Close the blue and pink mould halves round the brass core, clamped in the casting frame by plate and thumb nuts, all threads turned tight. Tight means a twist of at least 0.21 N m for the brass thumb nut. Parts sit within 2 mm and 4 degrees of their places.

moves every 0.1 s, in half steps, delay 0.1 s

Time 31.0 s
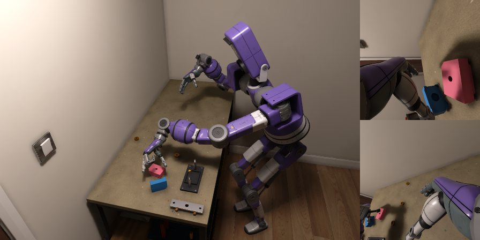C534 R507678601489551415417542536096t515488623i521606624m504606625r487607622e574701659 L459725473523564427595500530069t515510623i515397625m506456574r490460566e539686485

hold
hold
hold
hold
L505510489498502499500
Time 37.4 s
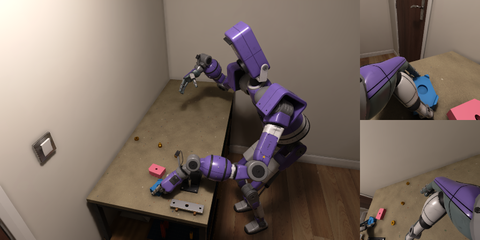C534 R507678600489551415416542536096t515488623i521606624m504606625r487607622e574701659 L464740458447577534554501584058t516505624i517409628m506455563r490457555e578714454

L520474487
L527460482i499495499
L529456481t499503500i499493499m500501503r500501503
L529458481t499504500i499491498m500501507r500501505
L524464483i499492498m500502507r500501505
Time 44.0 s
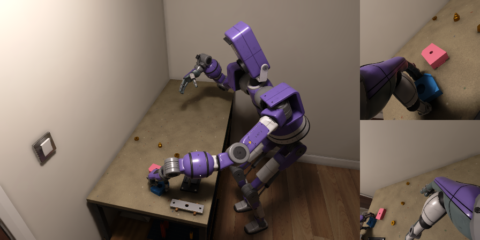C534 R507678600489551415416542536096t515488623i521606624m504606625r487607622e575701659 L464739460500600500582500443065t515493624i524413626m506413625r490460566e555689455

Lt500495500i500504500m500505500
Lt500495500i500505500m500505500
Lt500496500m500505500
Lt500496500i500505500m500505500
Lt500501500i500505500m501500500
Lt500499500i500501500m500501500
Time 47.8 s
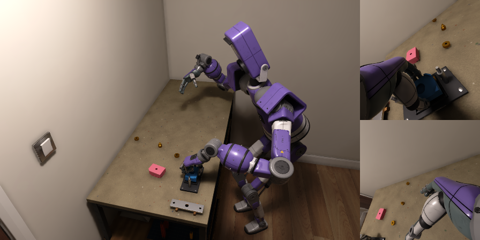C534 R507678600489551415416542536096t515488623i521606624m504606625r487607622e574701659 L506734474500600500596500473050t515486624i524421626m506421625r489457556e594692431

L500518500
L500512500
hold
hold
L500500500t502476496i499512499m500512498
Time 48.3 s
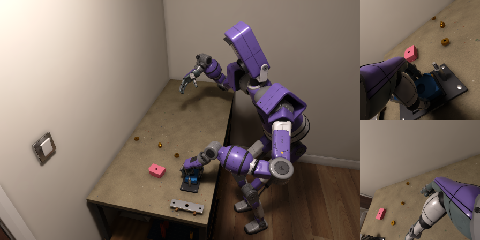C534 R507678600489551415416542536096t515488623i521606624m504606625r487607622e574701659 L506737474500600500596500473050t516486624i524421625m506421625r489457556e595693431

Lt500494500i500503500m500503500
Lt500501500i500499500m500499500
L500500500t500501500i500499500m500499500
Lt500501500i500498500m500498500
L500498500t500501500i500498500m500497500
L500486500t500507499i500494500m500493500r500501502
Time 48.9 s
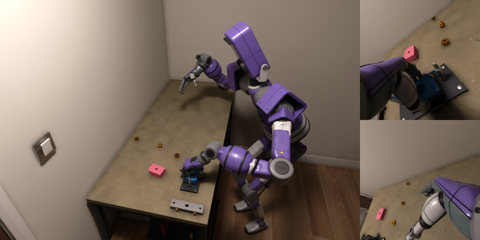C534 R507678600489551415416542536096t515488623i521606624m504606625r487607622e574701659 L506736474500600500596500473056t516489624i524418625m506418625r489457556e595693431

L500470500t500508500i500491500m500490500r501502506
L500454500t500506500i500494500m500494500r501503507
L500446500m500498500r500501506
L500438500t499500500r500500504
L500438500r500500503
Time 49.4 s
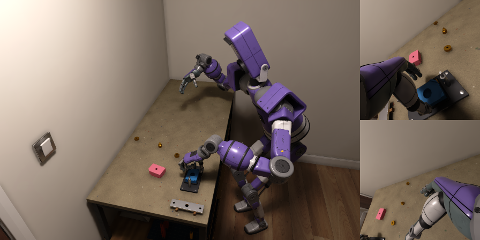C534 R507678600489551415416542536096t515488623i521606624m504606625r487607622e574701659 L506724474500600500596500473071t515496624i524411626m506410625r490460564e593689430

L500448500t500499500
L500460500t500499500
L500478500
hold
hold
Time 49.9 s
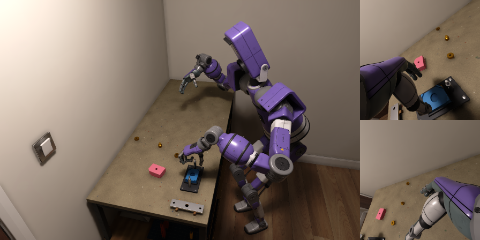C534 R507678600489551415416542536096t515488623i521606624m504606625r487607622e574701659 L506715474500600500596500473070t515496624i524411626m506411625r490460566e591686429

hold
Li499499500m500501500
Lt500504500i498495500m499512498
Lt500510500i495489500m499531483
Lt500514499i493486498m500542461
Lt500512499i494490498m501530456
Lm501513470
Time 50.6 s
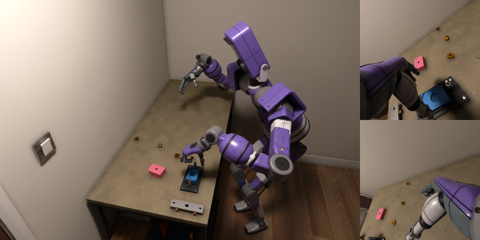C534 R507678600489551415416542536096t515488623i521606624m504606625r487607622e574701659 L506715474500600500596500473070t515510624i517396624m506454588r490460566e591686429

hold
Lm500501495
Lm500500498
hold
L498494504501498503500t500491501i499509501
L491482513502496510500t500486501i499515501
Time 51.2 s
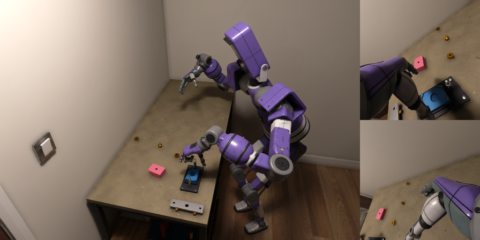C534 R507678600489551415416542536096t515488623i521606624m504606625r487607622e574701659 L506715474500600500596500473071t515512623i515395624m506457575r490460566e591686429

L483468525504492520500t500485501i500516501
L478452536505486530500t500488500i500513500
L471438546506482537500t500487500i500513500
L466430555507480544500t500486500i500513500
L461428561508478546500t500488500i500506500
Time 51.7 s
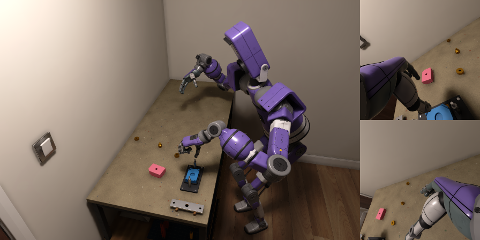C534 R507678600489551415416542536096t515488623i521606624m504606625r487607622e574701659 L499703483475597503596525485037t515489624i515419625m506457575r490460566e586690432

L455432567514476545500t500497500i500505500
L451448572520476537500t500498500i500503500e434546561
L444482577530476524500t500498500e433552576
L443520574541480507500t501494499i501506499m500500499
L447554565545488491500t500499500i500501500
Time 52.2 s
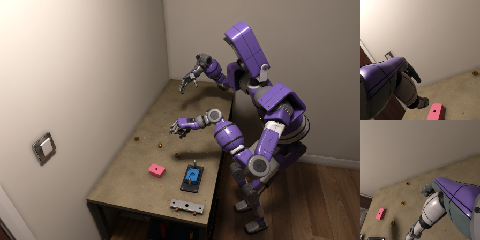C534 R507678600489551415417542536096t515488623i521606624m504606625r487607622e574701659 L484690502445583511583553514025t515481624i515426625m506457575r490460566e570703449

L453574555546494480500t500494499i500506499
L457582546544496475500t500501501i500498501m500500501
L460588545545498473500t500501500e493532546
L460588545546498471500e494528544
L461586543545498473500e495526547
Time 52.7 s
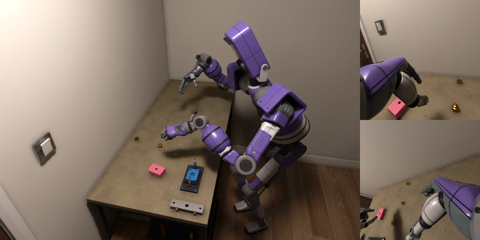C534 R507678600489551415417542536096t515488623i521606624m504606625r487607622e574701659 L472711517461581544590524536022t515479624i516427626m506457574r490460566e566713464

L464578540538498478500i499500500e496520545
L469574540529498483500e494518544
L478556536515498492500e494514535
L487538527
L496518513500500500500
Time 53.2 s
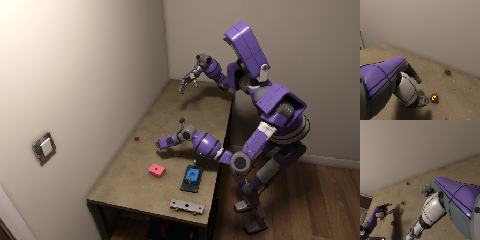C534 R507678600489551415417542536096t515488623i521606624m504606625r487607622e574701659 L464729529472572563591500541023t515479624i515427626m506457575r490460566e564717475

hold
hold
hold
L495512511
L488524523
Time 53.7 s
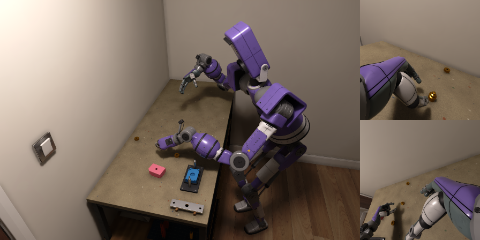C534 R507678600489551415416542536096t515488623i521606624m504606625r487607622e574701659 L464731531472572563591500541023t515479624i515427626m506457575r490460566e564717476

L486532533
L485534535
L486534533
L488530528
L494518517
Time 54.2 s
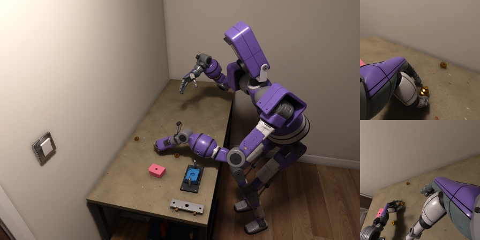C534 R507678600489551415417542536096t515488623i521606624m504606625r487607622e574701659 L460740539472572563591500541023t515479624i515427626m506457575r490460566e562719484

hold
hold
hold
Lt500496500i500507499
hold
Lt500496500i500506500
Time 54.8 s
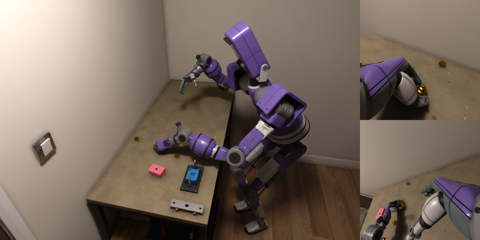C534 R507678600489551415416542536096t515488623i521606624m504606625r487607622e574701659 L460740540472572563591500541018t515476624i515431625m506457575r490460566e562719485

Lt500497500i500504500
Lt500497500i500504500
Lt499497500i500505500
Lt499496500i500504500
Lt500501500
Lt501489497i502511496m500500498r500500499
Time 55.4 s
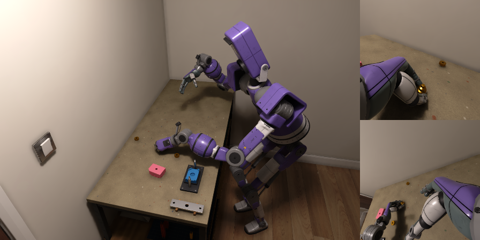C534 R507678600489551415416542536096t515488623i521606624m504606625r487607622e574701659 L460740540472572563591500541012t515473624i515437626m506457575r490460566e562719485

Lt503476492i504523491m500500497r500500497
Lt504467486i506530485m500500497
Lt504468487i506529486m500500497r500500497
L500496500t504468487i506530486m500500497r500500497
L500490500m500500497
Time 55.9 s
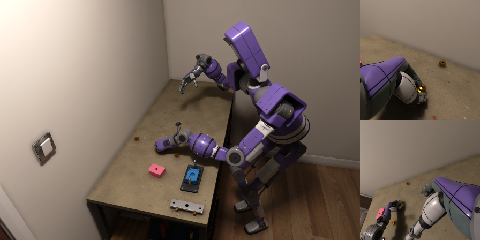C534 R507678600489551415416542536096t515488623i521606624m504606625r487607622e574701659 L460741540472572563591500541008t515471624i515439625m506456571r490460562e562719485

L500478500m500500497r500500497
L500464500
L508454488496494504500m500500497r500499497
L525450468488486512500
L543454450479478519500m500500497r500499498e537522471
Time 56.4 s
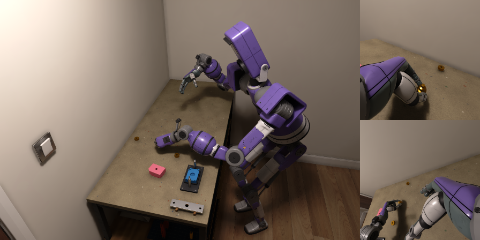C534 R506678601489551415416542536096t515488623i521606624m504606625r487607622e574701659 L461732538468573560590504544009t515471624i515439625m506456566r490459558e563719483

L554460435474472525500e551528469
L561466427471468528500e562532475
L559468427471466530500m500499498r500498499e562530479
L561472423476466526500e561526477
L565474414481470520500e563520469
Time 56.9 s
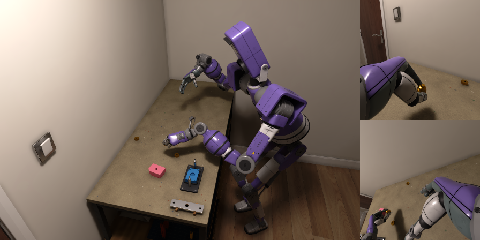C534 R507678601489551414416542535096t515488623i521606624m504606625r487607622e575701659 L476721516435572526567539563009t515471624i515439625m506455563r490457556e579727476

L567476406493474510500e563512458
L567482401506480501500e562502448
L565486401521486490500e562490437
L564490398531492482500e562478428
L565496396538496477500e566468421
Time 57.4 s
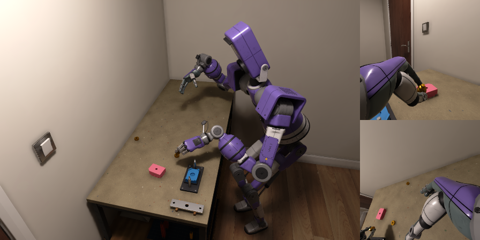C534 R507678601489551414416542536096t515488623i521606624m504606625r487607622e575701659 L493716493432570520557534575009t515471624i515439625m506455563r490457556e596726460

L563502400541498476500e572460422
L551520420535498479500e571464442
L531550451522500487500
L513566478510500494500
L504562491
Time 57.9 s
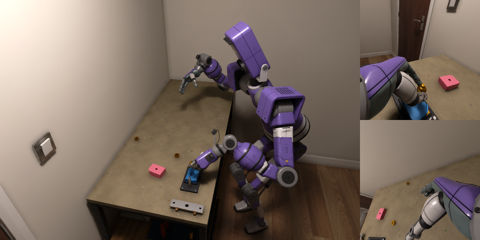C534 R507678600489551415416542536096t515488623i521606624m504606625r487607622e574701659 L506723473444572541559500581009t515471624i515439625m506455563r490457556e614720449

L501540498
L500518500
hold
hold
L501502503
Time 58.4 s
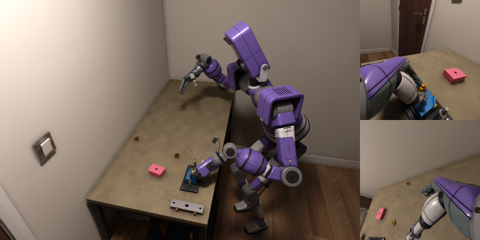C534 R507678600489551415416542536096t515488623i521606624m504606625r487607622e574701659 L506730473444572540558500581009t515471624i515439625m506455563r490457556e616721451

L499506502
L499512502
L500516500
L500512500
hold
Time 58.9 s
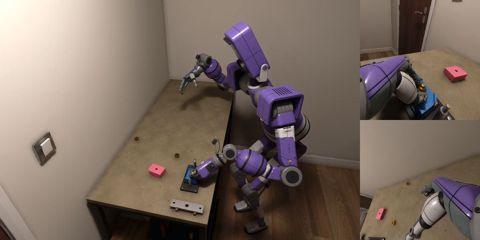C534 R507678600489551415416542536096t515488623i521606624m504606625r487607622e574701659 L506733473444572541559500581009t516471624i515439625m506455563r490457556e617722452

hold
L500504500t502476491i504523490
L500506500t500491498i501508498
Lt500501500i500499500
Lt500501500i500499500
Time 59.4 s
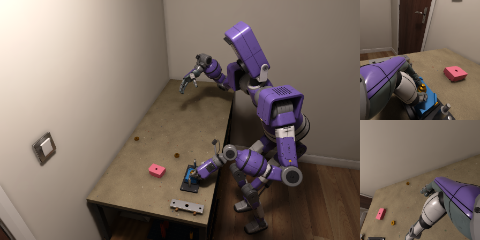C534 R507678601489551415416542536096t515488623i521606624m504606625r487607622e574701659 L506733473443572541559500581011t516472624i515438625m506455563r490457556e617722452

Lt500502500i500498500
L503502499t499502500i500498500
L509492496t499505500i500493500m500500502r500501502
L517476488t498508500i499489500r500501505e511480479
L529460477t499505500i499492500m500502507r500501505
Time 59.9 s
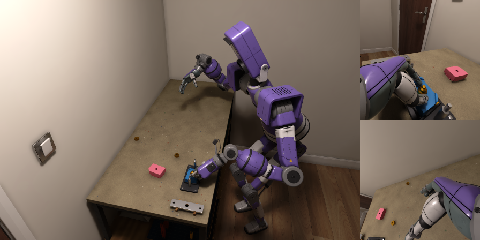C534 R507678600489551415416542536096t515488623i521606624m504606625r487607622e574701659 L508731472444572540558500581020t516478624i515431625m506455564r490458558e619720450

L541450467m500502508r500501505
L546446465m500501507r500501505
L546448467m500499505r500501504
L540456473m500500502r500501503
L530468479m500499502
